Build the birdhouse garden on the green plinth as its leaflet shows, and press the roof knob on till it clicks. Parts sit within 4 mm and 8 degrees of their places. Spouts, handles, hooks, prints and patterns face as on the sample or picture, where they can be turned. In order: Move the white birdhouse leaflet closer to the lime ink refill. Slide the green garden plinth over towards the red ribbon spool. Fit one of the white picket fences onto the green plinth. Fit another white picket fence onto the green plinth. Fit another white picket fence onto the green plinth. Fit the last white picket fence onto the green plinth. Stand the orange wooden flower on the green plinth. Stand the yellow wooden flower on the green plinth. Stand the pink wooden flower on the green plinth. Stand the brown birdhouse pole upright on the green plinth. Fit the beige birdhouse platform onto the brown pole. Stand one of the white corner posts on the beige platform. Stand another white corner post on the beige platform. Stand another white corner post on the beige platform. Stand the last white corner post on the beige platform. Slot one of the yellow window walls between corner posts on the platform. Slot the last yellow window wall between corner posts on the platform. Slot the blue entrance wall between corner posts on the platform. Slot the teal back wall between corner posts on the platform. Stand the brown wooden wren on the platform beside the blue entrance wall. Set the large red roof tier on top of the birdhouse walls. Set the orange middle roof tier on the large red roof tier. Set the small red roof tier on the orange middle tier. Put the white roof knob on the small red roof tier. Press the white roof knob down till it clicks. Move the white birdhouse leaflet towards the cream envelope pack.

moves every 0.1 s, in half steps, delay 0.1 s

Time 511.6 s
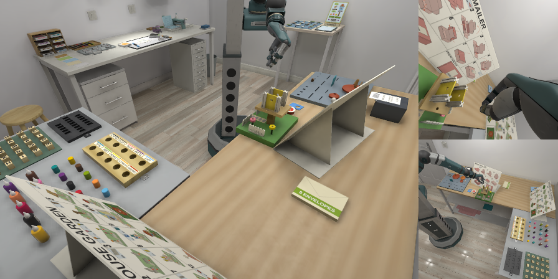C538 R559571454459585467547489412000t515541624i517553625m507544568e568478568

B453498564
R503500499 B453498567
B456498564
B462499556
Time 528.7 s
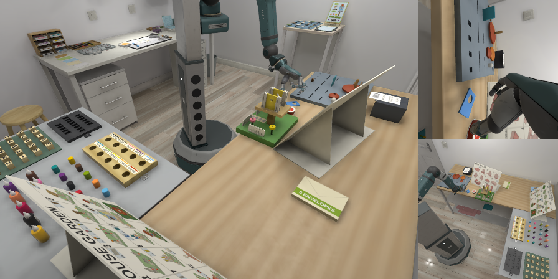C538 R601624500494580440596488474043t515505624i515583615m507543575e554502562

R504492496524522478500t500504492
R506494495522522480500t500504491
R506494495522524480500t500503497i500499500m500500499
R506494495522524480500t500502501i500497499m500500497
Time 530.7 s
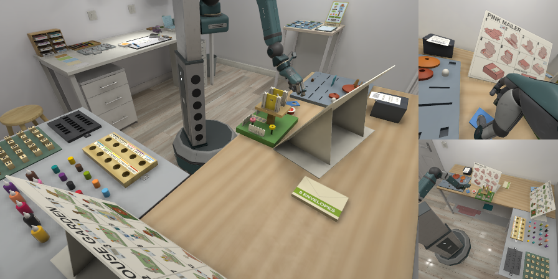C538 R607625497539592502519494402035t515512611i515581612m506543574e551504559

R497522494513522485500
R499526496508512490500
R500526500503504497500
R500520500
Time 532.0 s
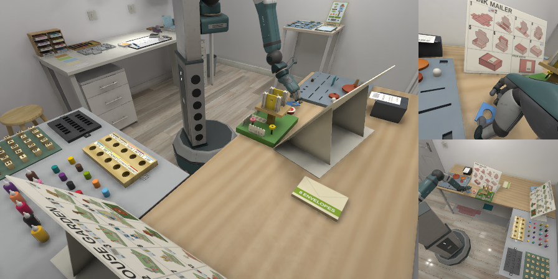C538 R609634496548588504508500400033t515514611i515580612m506543573e552512557

R508524503t500501500i500498500m500500498
R504522502t500501500m500500498
R501516501m500500497
R500508500m500500497
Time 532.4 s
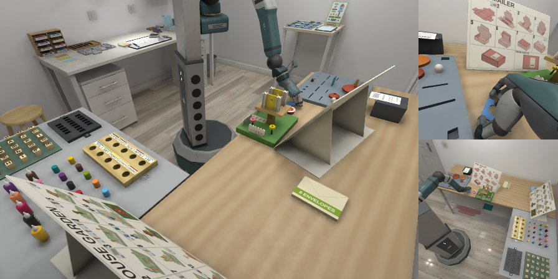C538 R610638497548588504508500400031t515515611i515578612m507543571e553516557

Ri500500499
hold
Rm500500499
hold
Rt500499499i500502499m500500505
Rt501502496i501498496
Ri501497497
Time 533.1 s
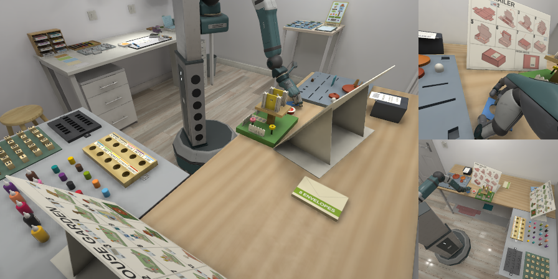C538 R610638497548588504508500400031t516515610i515579610m507543571e553517557

Rt500504498
Rt500505499i501495500
Rt500505500i500495500
Rt500502500i500498500
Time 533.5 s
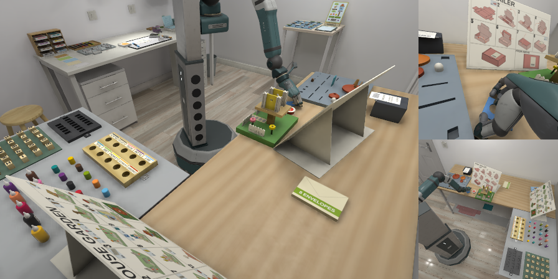C538 R610639497548588504508500400025t516519607i517575608m507543574e553517557

Rt500501499i500498499
Rt500503498i501496498m500500497
Rt500503499
Rt500504499m500500497
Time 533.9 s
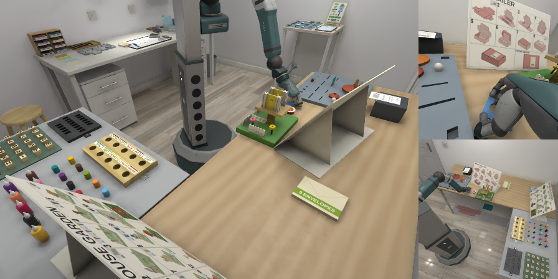C538 R610639497548588504508500400025t517519607i517575608m507543571e553517557

Rm500500497
Rm500500497
Rm500500497
hold
Rm500500497
hold
R500500500500494506500
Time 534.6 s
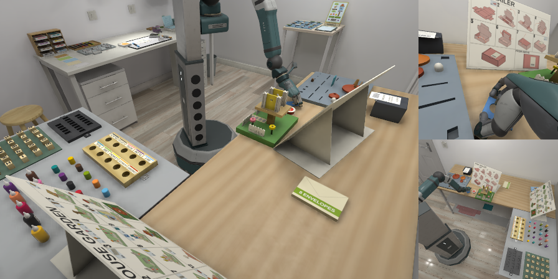C538 R610639497548588504508500400025t517519607i517575608m507544566e553517557

R500500500498488513500m500501499
R501500499496482520500
R501500499495476524500
R501500499493474525500
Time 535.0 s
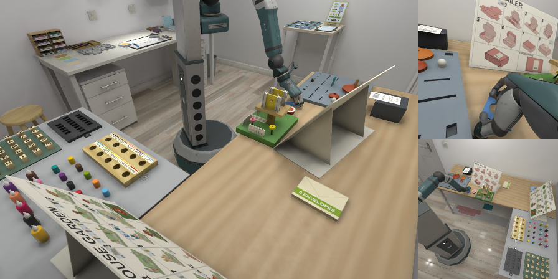C538 R610639497538592506518500402026t517519607i517575608m507544565e553516557

R501500499493472525500
R501500499492472524500
R500500500492470524500
R500500500491470522500
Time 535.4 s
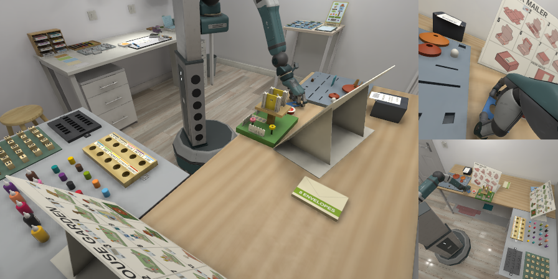C538 R609639497520598507538499407026t517519607i517575608m507544565e554516558

R501500499489470521500
R501500499489472518500
R500500500491474517500
R500500500492478512500
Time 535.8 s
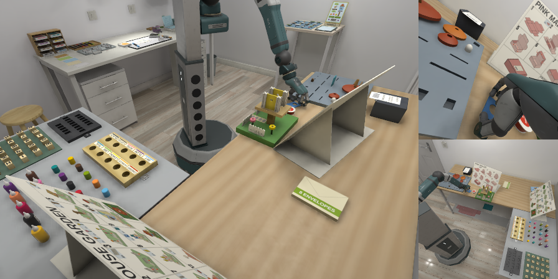C538 R608639496504600502557500418026t517519607i517575607m507544565e554516558

R500500500494484508500
R500500500496492504500
hold
hold
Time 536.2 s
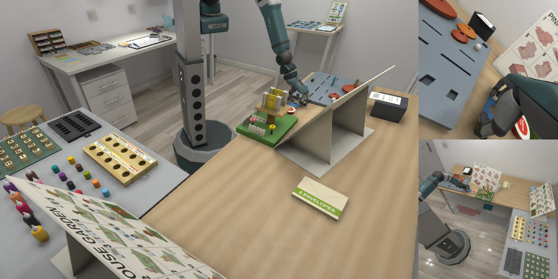C538 R608639496498600498565500424026t517519607i517575607m507544565e554516558

hold
hold
Rt499502500i500498500
Rt501500500i500499500
Rt499498501i500502500
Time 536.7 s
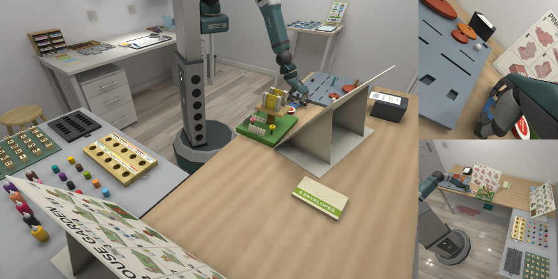C538 R608639496498600498564500424026t516519607i517575608m507544565e554516558

Rt499495502i499505501
Rt499496502i499505502
Rm500499505
Rt500499501
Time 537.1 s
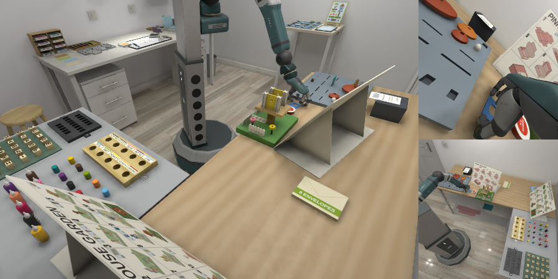C538 R608639496498600498564500424032t516515609i516580609m507544566e554516558

Rm500499505
Rt500499500m500500502
R497498500
R496498498
Rm500500501
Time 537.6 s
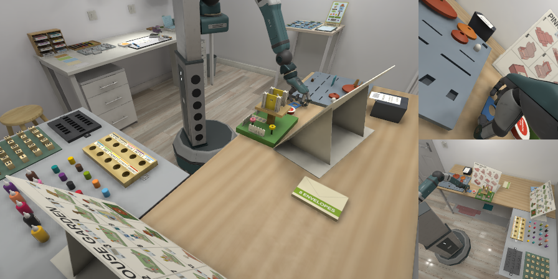C538 R608639496498600498564500423033t516514609i516580610m507543570e554515558

Rm500500502
Rm500500503
hold
Rm500500502
hold
R501502499501502499500
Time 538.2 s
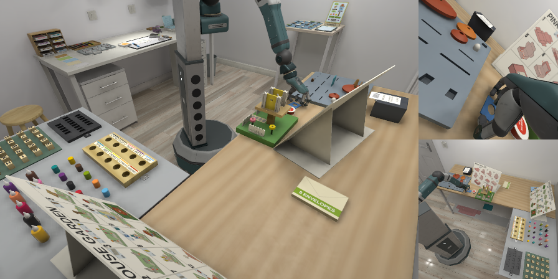C538 R608639496498600498564500423033t516514609i516580610m507543574e554515558

R500504497501504499500
R500504497501504499500
hold
Rt499500500
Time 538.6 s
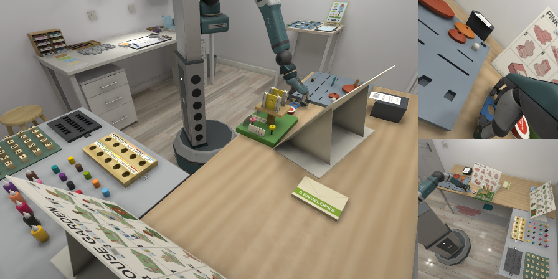C538 R608639495499600499563500422033t516514608i516579609m507543574e554516558

hold
hold
Rt501505498i501495498
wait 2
Rt501505499i501495500
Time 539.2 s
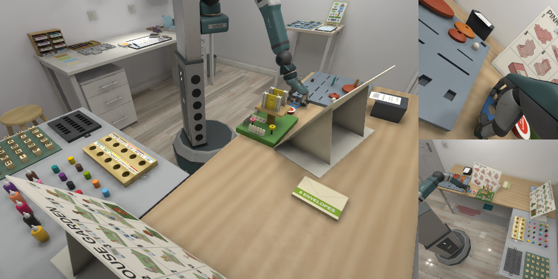C538 R608639495499600499563500422026t516518607i517575608m507543574e554516558

Rt500501500i500499500
Rt500503499i500497499m500500498
Rm500500497
Rt500504499i500496499m500500497
Rm500500497
Rm500500497
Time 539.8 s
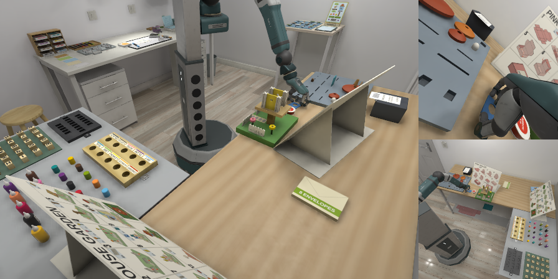C538 R608639495499600499563500422026t516519607i516575607m507543571e554516558

Rm500500497
hold
Rm500500497
R500496500
R500490500
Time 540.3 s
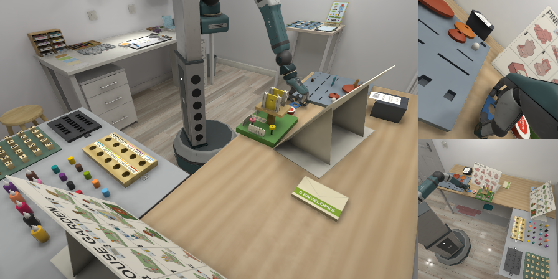C538 R608639495499600499563500422026t516519607i516575608m507543566e554516558

R500486500m500501498
R499484501
R499484501
R500486500
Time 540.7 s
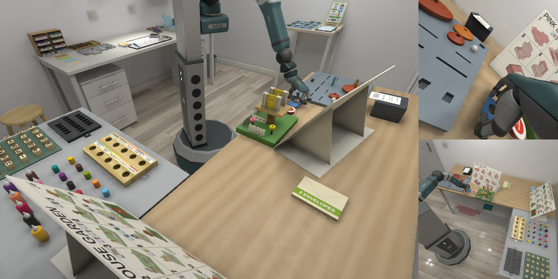C538 R608636495499600499563500422026t516519607i516575608m507544565e554513558

R501490499
R500494500
hold
hold
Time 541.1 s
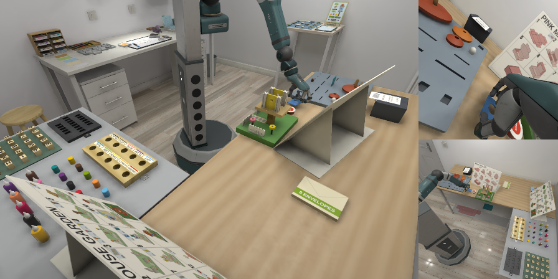C538 R608634495499600499563500422026t516519607i516575608m507544564e554512558

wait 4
R504496499502506496500
R507490499503514489500
R510486496505520482500
R512486495505524479500
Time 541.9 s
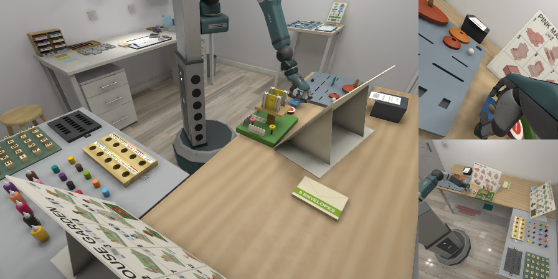C538 R609633495505600501557498418026t516519607i516575608m507544564e554511559

R512484495505526476500
R512484495505526476500
R510484496505526473500
R509486498504526472500
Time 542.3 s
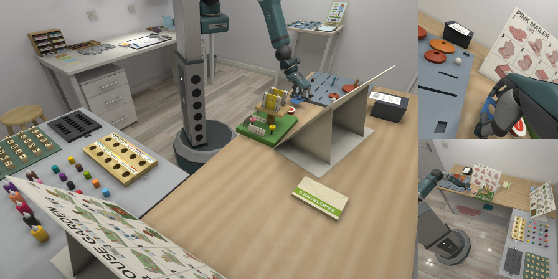C538 R612630494522598502540493409026t516519607i516575608m507544564e553510559

R506488497501524472500
R504490496501522472500
R503490497501522469500
R501490499501522469500
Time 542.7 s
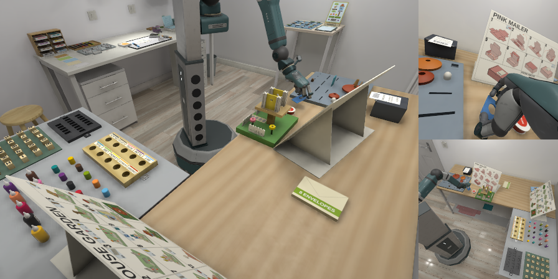C538 R614627493542591498521488403026t516519607i516575608m507544564e553510559

R501490499501520469500
R499492499500518467500
R499492499500518467500
R497494500500516467500
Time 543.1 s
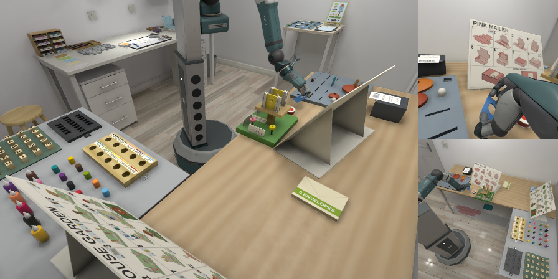C538 R615624492561578491504486401026t516519607i516575608m507544564e553512558

R496496501499516466500
R494496503500514465500
R494496503500514465500
R494500503500512465500
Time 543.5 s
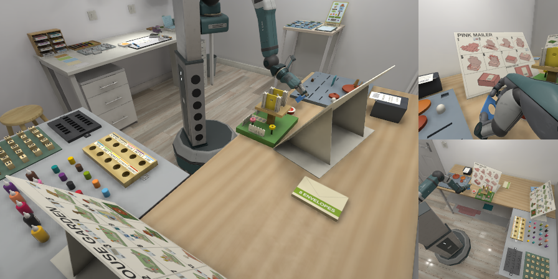C538 R615622492577561484489487401026t516519607i516575608m507544564e554517557

R493502504497510464500
R493502504497510464500
R493504504499508463500
R490504504499506463500
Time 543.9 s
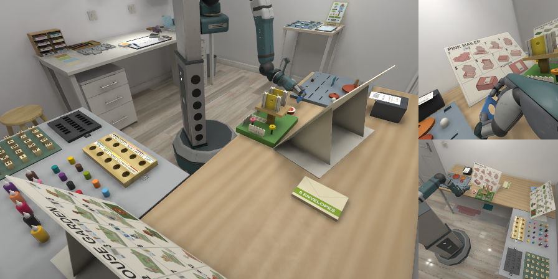C538 R614622493589539477479491403026t516519607i516575608m507544564e554525556

R490508504497506462500
R490508504497504462500
R490510507497502464500
R491508505499502469500
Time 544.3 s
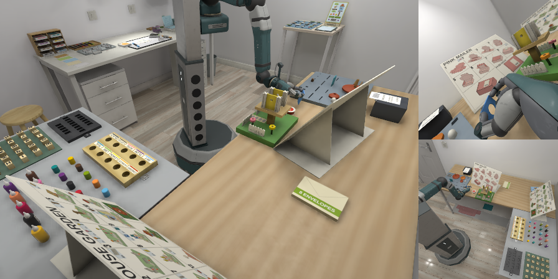C538 R612622494595513473473496404026t516519607i516575608m507544564e554537556

R493506504498500477500
R496504501499500484500
R497502500499500490500
hold
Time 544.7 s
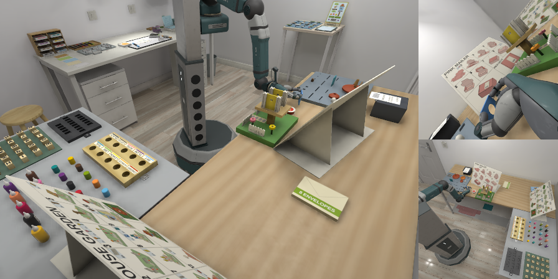C538 R611623494596498473473499404026t516519607i516575608m507544564e553543557

R499500499499500499500
hold
R500500500
hold
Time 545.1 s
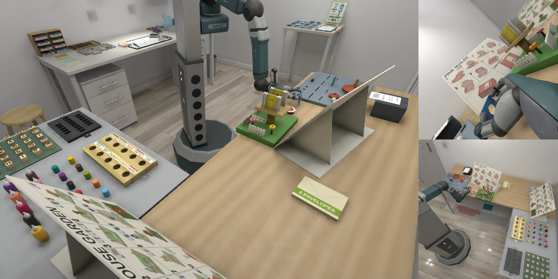C538 R611623494596497473473499404026t516519607i516575608m507544564e553544557

hold
R499504501500500497500
R499508501
R499510501500500497500t499503499i501495498
R499508501
hold
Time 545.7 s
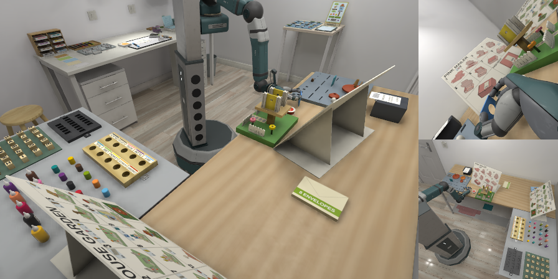C538 R611625495596495473473500404026t516519607i516575608m507544564e553546557

R500502500
hold
hold
hold
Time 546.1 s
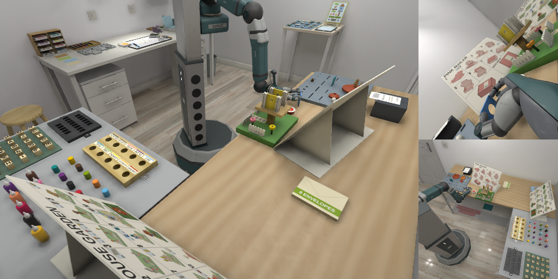C538 R611625495596495473473500404026t516519607i517575607m507544564e553546557

Rt499502500i500498500
Rt499500500i500499500
Rt500498500i500502500
Rt499495502i499505501
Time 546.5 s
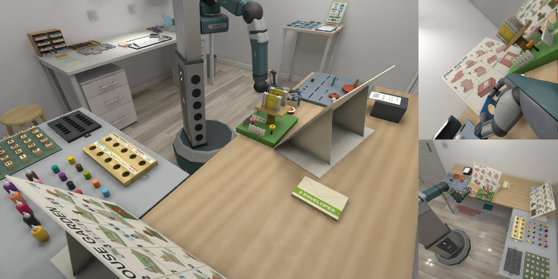C538 R611625495596495473473500404027t516518607i517575608m507544564e553546557

Ri499505503m500500501
Rt499497502m500499505
Rm500500506
Rm500500506
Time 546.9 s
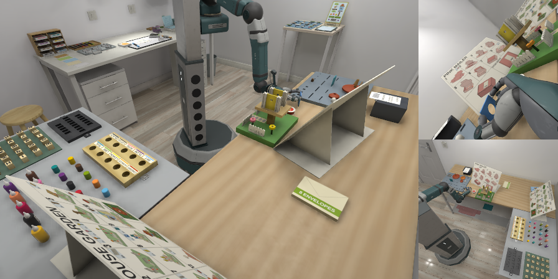C538 R611625495596495473473500404033t515514609i516580610m507544569e553546557

Rm500500505
hold
Rm500500502
hold
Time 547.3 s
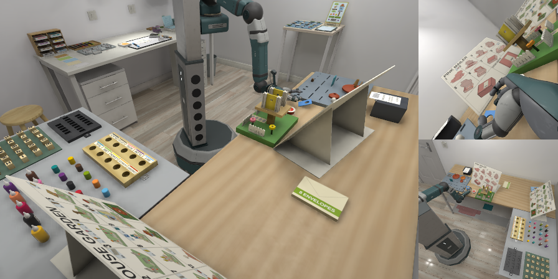C538 R611625495596495473473500404033t515514609i516580610m507544573e553546557

Rm500500501
hold
hold
hold
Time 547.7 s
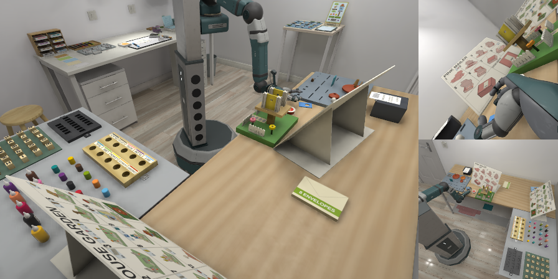C538 R611625495596495473473500404033t515514609i516580610m507544574e553546557

R500500500500500508500t500495506i499505506
R503500500502500517500
R507500502502500526500
R508502503503498530500t500499502
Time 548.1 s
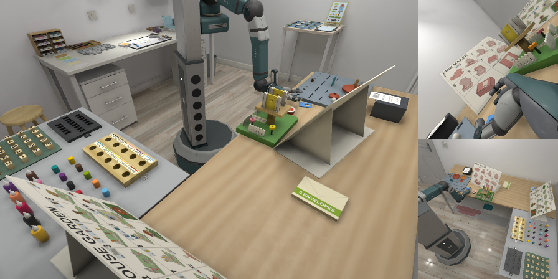C538 R611626495596506473473498404040t515509615i515585616m507544574e553542557

R507502502503498533500
R507502502503496536500
R508502500504494537500
R508502500504494537500
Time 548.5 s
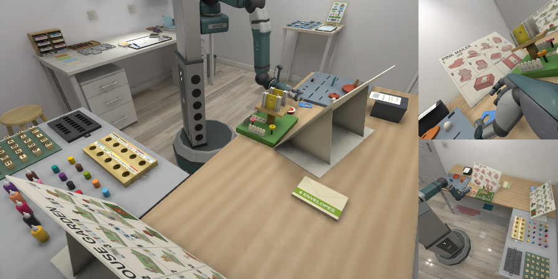C538 R613627495592530476477493403040t515509616i515585616m507544574e554532556

R507502502503492536500
R507502502503492536500
R507502499504490534500
R507502499504490534500
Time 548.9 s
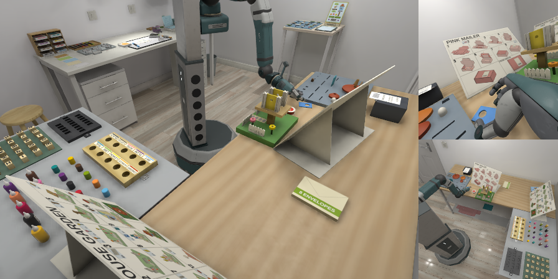C538 R614629495583553482485490402040t515509616i515585616m507544574e554523557

R509502498504488534500
R509502498504486534500
R509504498504486534500
R506504497506484533500
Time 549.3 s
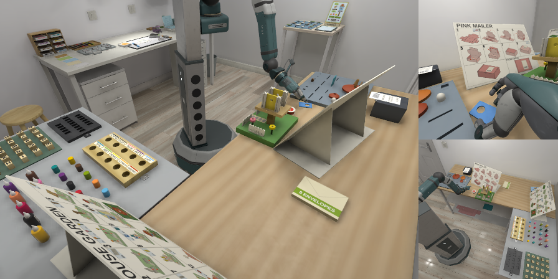C538 R615630495568572491497491400040t515509616i515585616m507544574e554517558

R506504497506484533500
R507502496507484531500
R506504497507484529500
R504504496505484526500
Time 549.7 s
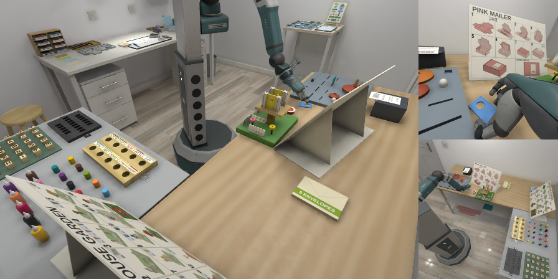C538 R615632495551586502510496401040t515509616i515585616m507544574e554514558

R503502497503488519500
R503502497504492513500
hold
R500500500501498504500
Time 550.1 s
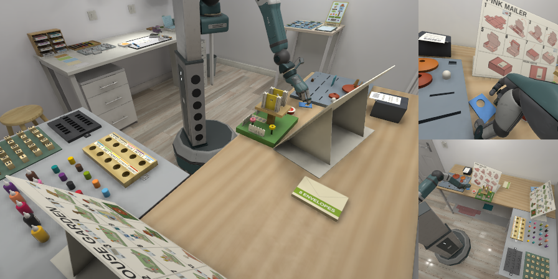C538 R616633495541591507516500401040t515509616i515585616m507544574e554514558

R500500500
hold
hold
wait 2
R496504498500508492500t500502499i501498500
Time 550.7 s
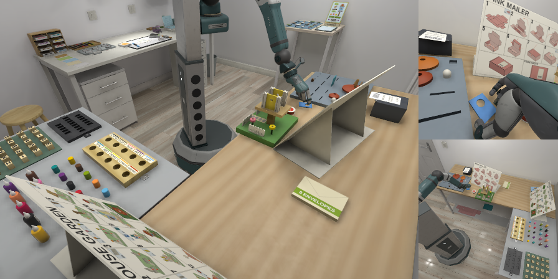C538 R616633495540591507517500401040t515509616i515585616m507544574e554514558

R493512495501514486500t500505500i501495500m500500498
R493520495502512487500t500502499i500499500m499500500
R496522498502508493500t500503500i500497500m500500499
R499518499t500503500i500497500m500500497
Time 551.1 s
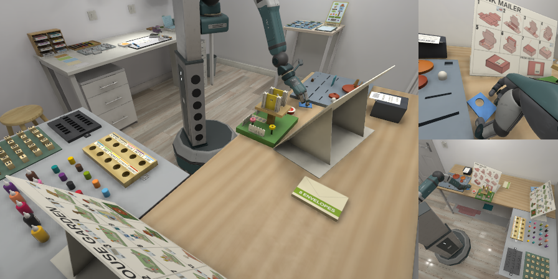C538 R615635494548588505510500400036t515512615i515582616m506544573e554517558

R499516499i500496499
R499510501m500500497
R499510501500500500500i500499499m500500497
Rt499501499m500500497
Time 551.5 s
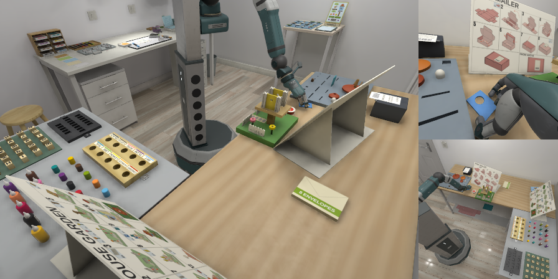C538 R615637494549587504509500400032t516514615i515579615m506544570e554519557

Rm500500497
Ri500499499m500500497
Rt499502499m500500497
Ri500499499m500501498
R500508500
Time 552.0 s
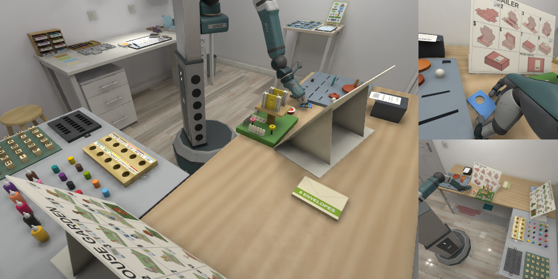C538 R615637494549587504509500400032t517514613i516578614m506544565e554519557

R499508501t499502499i500499499
R499508501
Ri500499499
hold
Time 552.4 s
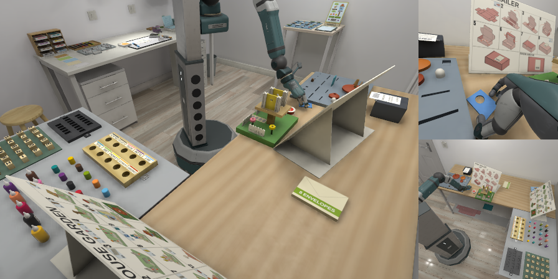C538 R615638494549587504509500400031t517516612i516577612m506545565e554520557

hold
R497506497498494507500t498501499i500500499
R496504493497488514500
R492504488498484521500i500500499
R492502485496478525500t498501499
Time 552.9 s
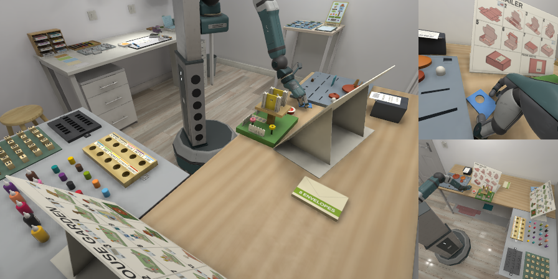C538 R614638493543590505514499401030t518516611i516577611m506545565e554519557

R492502485495474527500
R492502485493472525500i500499499
R492502488492472524500
R493502490492470524500
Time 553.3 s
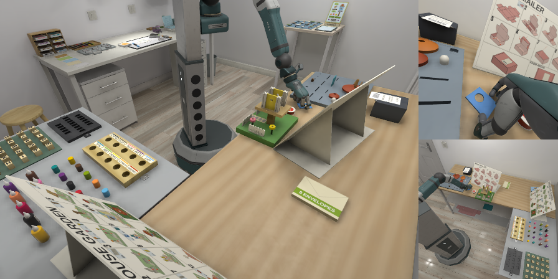C538 R612638490524597508532500405029t517517610i516576611m506545565e553520556

R495502491491470522500
R496502490489470521500t499501500
R496502490488470519500
R495502491488470519500
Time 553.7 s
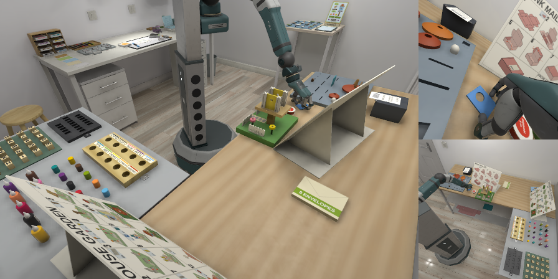C538 R610639488506600504552500414028t516517609i516576610m506545565e553521556

R495500491485470519500
R496500493484470518500
R497502494485472516500
R497502494487474515500
